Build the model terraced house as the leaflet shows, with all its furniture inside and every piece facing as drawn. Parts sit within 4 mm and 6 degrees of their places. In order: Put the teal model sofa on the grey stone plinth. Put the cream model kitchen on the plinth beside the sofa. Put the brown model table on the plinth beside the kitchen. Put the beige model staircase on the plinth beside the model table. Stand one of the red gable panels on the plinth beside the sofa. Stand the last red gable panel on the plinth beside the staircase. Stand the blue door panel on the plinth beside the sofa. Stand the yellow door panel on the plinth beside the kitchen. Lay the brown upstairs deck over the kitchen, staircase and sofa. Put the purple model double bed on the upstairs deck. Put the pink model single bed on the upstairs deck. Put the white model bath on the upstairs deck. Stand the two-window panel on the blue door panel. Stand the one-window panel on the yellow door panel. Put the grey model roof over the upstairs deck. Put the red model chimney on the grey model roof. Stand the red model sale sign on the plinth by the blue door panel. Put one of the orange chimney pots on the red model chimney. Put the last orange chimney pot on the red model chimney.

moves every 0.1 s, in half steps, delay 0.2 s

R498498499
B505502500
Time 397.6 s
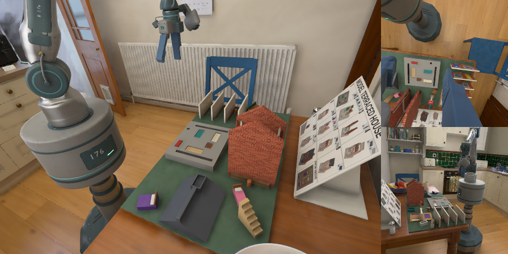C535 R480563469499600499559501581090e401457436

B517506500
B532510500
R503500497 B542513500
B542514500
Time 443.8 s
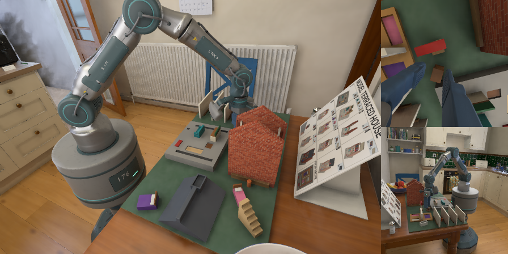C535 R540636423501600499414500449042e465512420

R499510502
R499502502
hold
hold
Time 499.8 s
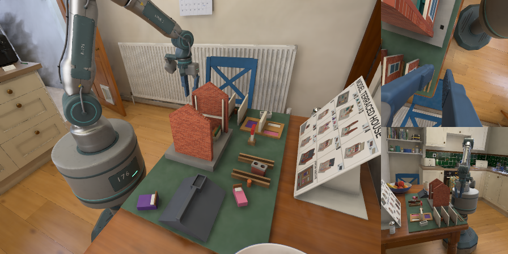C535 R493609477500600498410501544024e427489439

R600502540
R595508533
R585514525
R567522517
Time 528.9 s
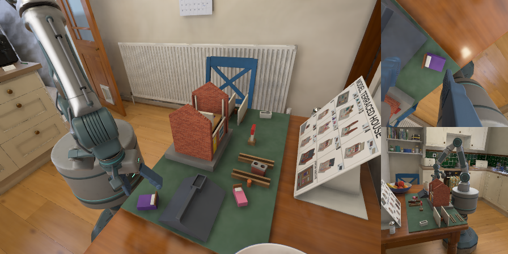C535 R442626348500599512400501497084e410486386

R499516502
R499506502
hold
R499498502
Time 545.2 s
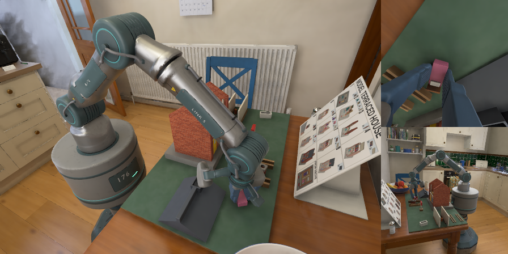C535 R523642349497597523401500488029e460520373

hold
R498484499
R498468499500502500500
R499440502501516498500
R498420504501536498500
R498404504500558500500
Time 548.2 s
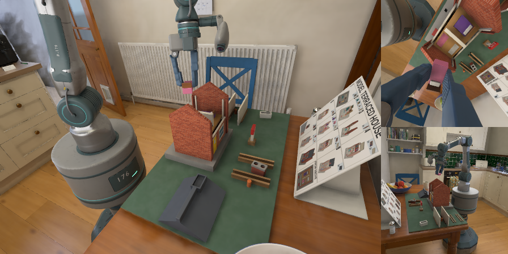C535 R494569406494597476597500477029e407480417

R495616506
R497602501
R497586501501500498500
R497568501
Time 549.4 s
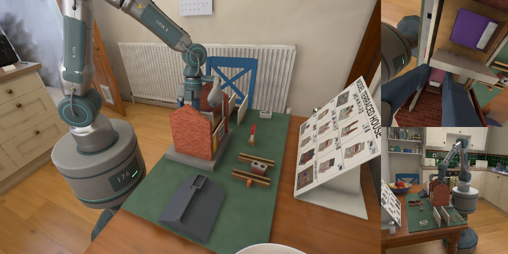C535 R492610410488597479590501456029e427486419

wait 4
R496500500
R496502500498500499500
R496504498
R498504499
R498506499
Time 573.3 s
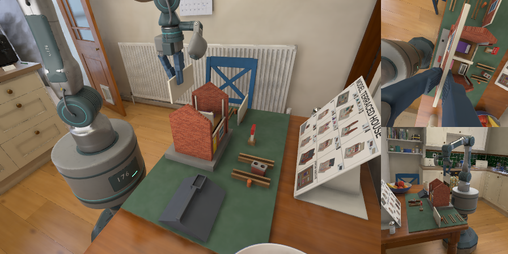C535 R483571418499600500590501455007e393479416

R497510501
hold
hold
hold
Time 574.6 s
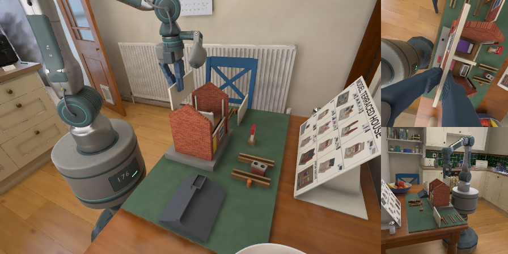C535 R483576418500600501590501455007e394479416

R497506501
R498506499
R498506499
R497504501
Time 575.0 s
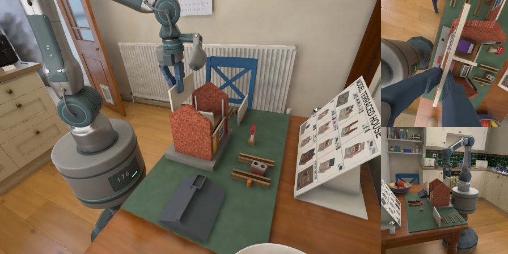C535 R483578418500600501590501455007e394479416

hold
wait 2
R498500499
R498506499
R498514499
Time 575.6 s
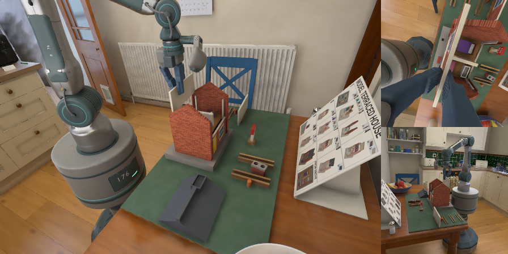C535 R483579418500600501590500456007e395479416

R498522499498500499500
R498534499
R496544500
R497554501
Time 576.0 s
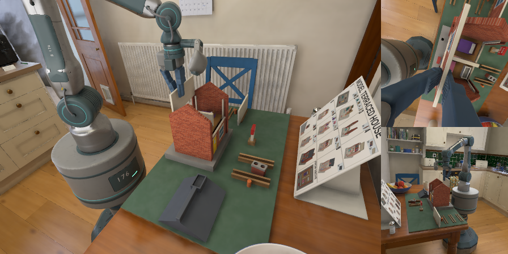C535 R483583418500600500590500456007e397479416

R497560501
R497554501
R497544501
R498530499
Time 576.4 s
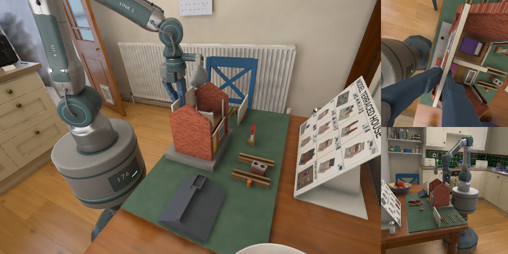C535 R483595418499600500590500456007e404480417

R498522499
R498512499
R497506501
hold
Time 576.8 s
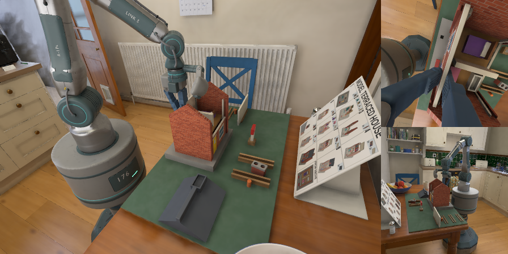C535 R483602418500600500590500455007e407480417

R496500498500500500500
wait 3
R498500499500500500515
R498500499500500500509
hold
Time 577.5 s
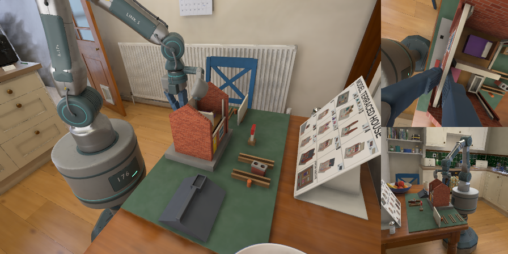C535 R483602418500600500589500455007e407480417

hold
R496492500
R498480499
R498462499
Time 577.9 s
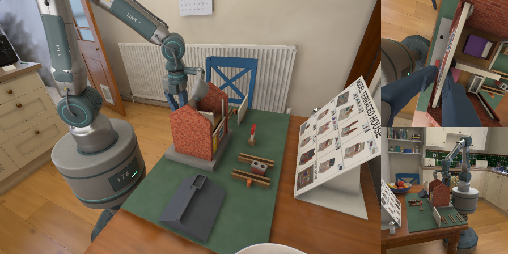C535 R483602418500600500589500455016e407480417

R498446499
R501428503
R508412508
R524408519
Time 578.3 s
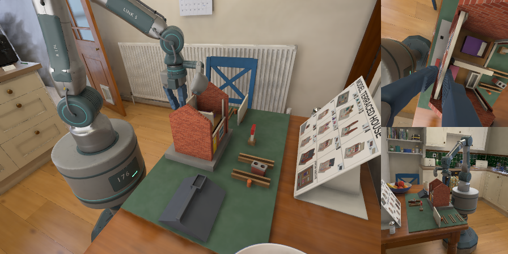C535 R483594418500600500589500455016e401480416

R547418536
R569442552502500501508
R582464563
R586480567
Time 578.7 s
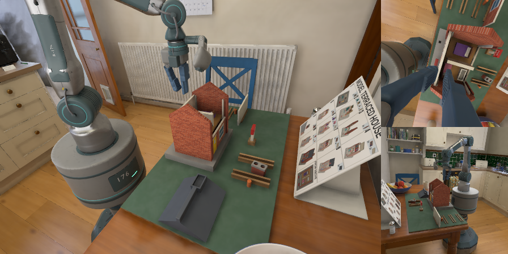C535 R490576424500600500589500455016e403480417

R588492568
R588498568
R590500568
R588498568
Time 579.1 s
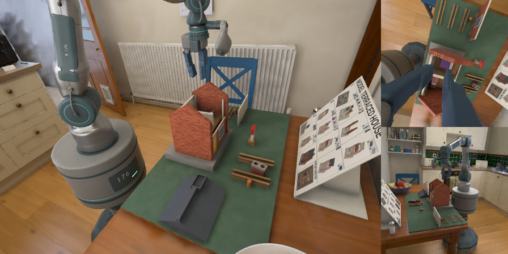C535 R509573438499600500589501455024e421484422

R588498568
R588502568
R586510567
R585522564
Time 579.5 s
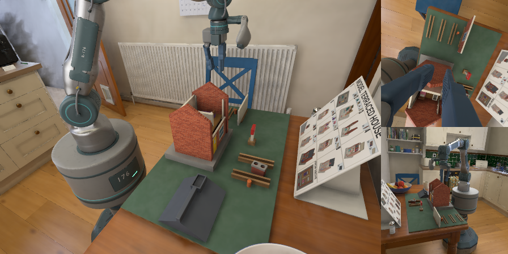C535 R528573452499600500589501455024e440493430

R582534563
R577550558500498500500
R569568552
R556584542501500498500
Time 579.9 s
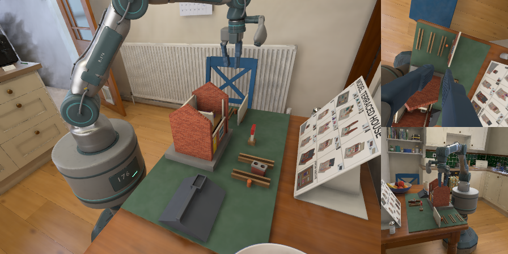C535 R546578466499600500589501455024e459509439

R543594532
R530596522
R519594515
R511584509
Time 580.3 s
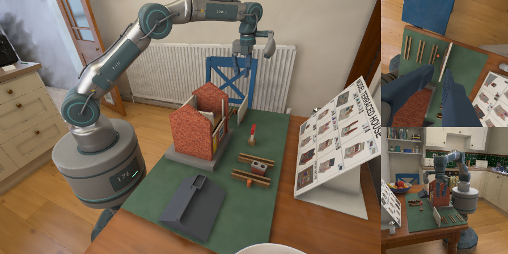C535 R558596475499600500590501456024e470524444

R504570506
R499554502
R498538499
R498524499
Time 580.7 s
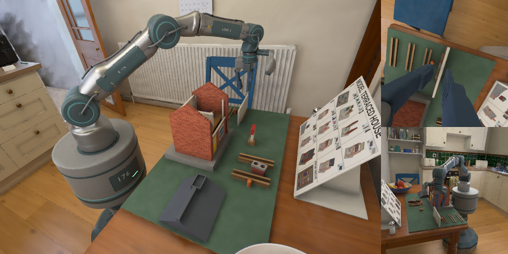C535 R560614477499600500590501456024e473530446

R498514499
hold
R496500500
hold
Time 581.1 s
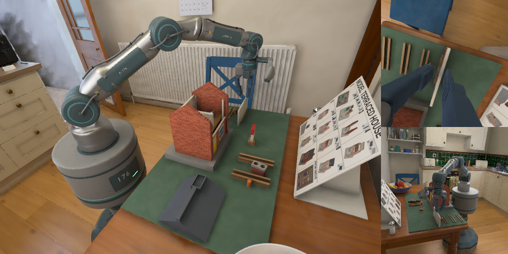C535 R560619477499600500590501456024e473531446

hold
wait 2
R498502499
R498510499
R496524498
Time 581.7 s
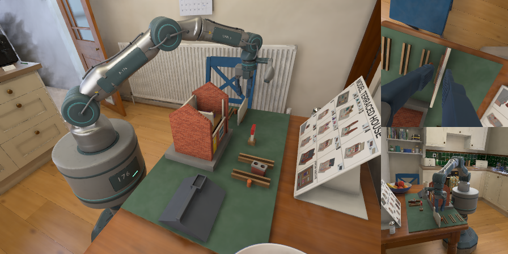C535 R560619477499600500590501456024e473531446

R496532500
R496536500
R495534502
R496528500
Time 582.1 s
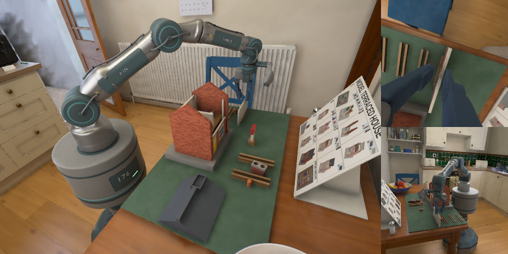C535 R560625477499600500590501456024e475533447

R496516500
hold
R497498501
hold
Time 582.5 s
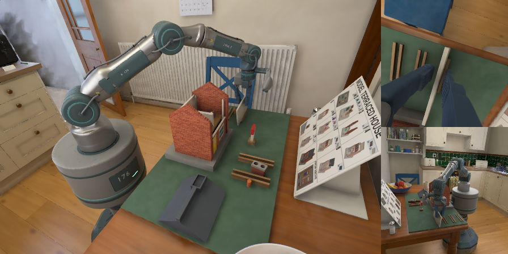C535 R560631477499600500590501456024e475535447

R498496499502500501476
hold
hold
hold
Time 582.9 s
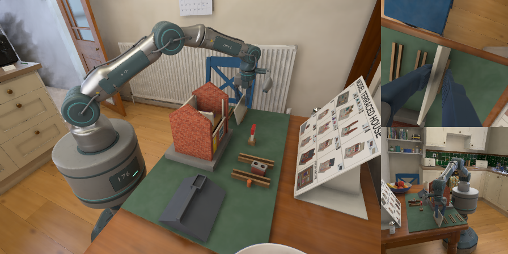C535 R560631477499600501590501456021e475535447

R496498500
hold
hold
hold
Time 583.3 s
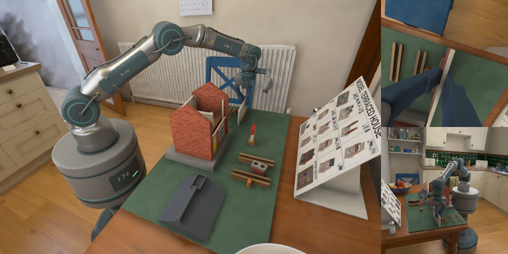C535 R560631477499600501590501456007e475535447

R496486498
R496470498500498500500
R498444499500492500500
R496422498498480499500
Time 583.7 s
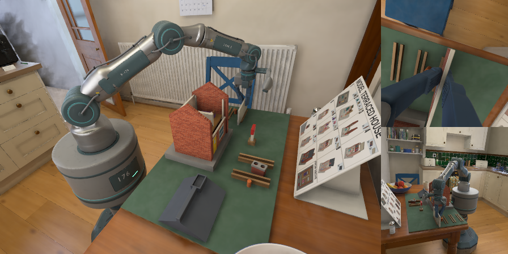C535 R560629477499600501590501456007e475534446

R495408498498462499500
R494400495500446500500
R491400491500438500500
R489402486500434500500
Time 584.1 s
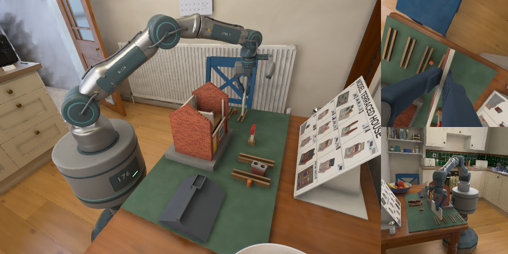C535 R559611477499600500598501481007e472528445

R486404483500434500500
R483406479500434500500
R479408473500434500500
R474410464500434500500
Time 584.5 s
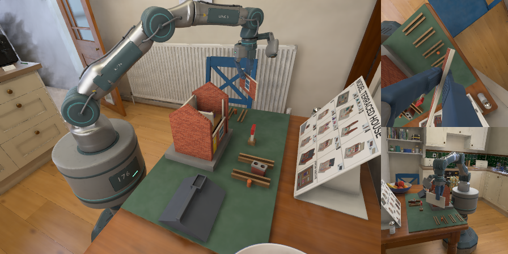C535 R557591474499600500596501529007e467521443

R469416458500432500500
R463422451500432500500
R458432442498434499500
R455444434498434499500
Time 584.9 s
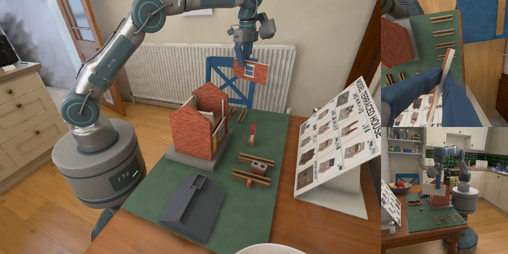C535 R552574465500600500570500572007e461511438

R448458429499432502500
R446470424499434502500
R445480423499434502500
R445488421498434499500
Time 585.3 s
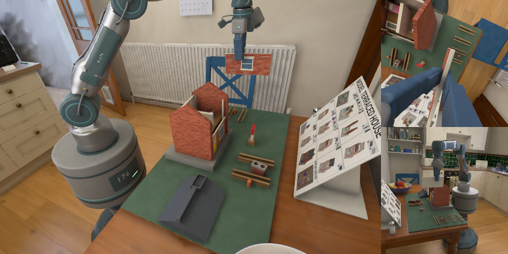C535 R542565450499600500528500596007e449499429

R445494421498432499500
R444496420497432501500
R444496420497434501500
R445496421500434500500
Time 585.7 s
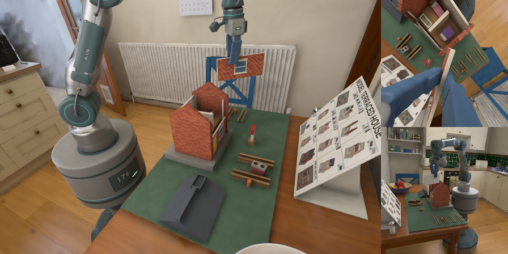C535 R531564433500600500478500598007e437491422

R444496420500432500500
R444498420497434501500
R446504424497436501500
R452514431497440501500
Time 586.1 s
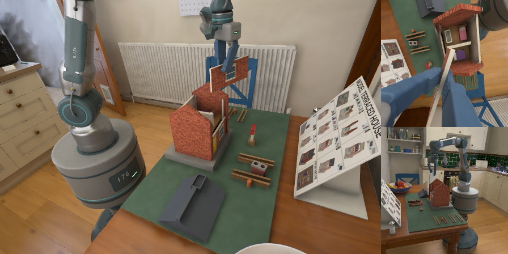C535 R520564416500600500435500576007e426485416

R463526446497454501500
R474536464498470499500
R486536483498482499500
R492530492500490500500
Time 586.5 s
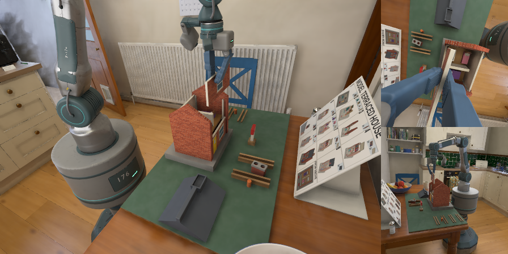C535 R512569404500600499413500549007e420484413

R496518498
R498508499500498500500
R497502501
hold
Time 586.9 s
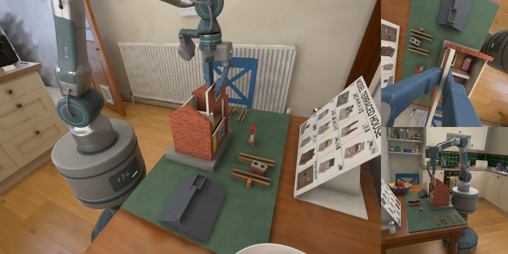C535 R512575403500600499410500544007e421484413

hold
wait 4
R498498499500502500500
R498502499499502502500
R497504501
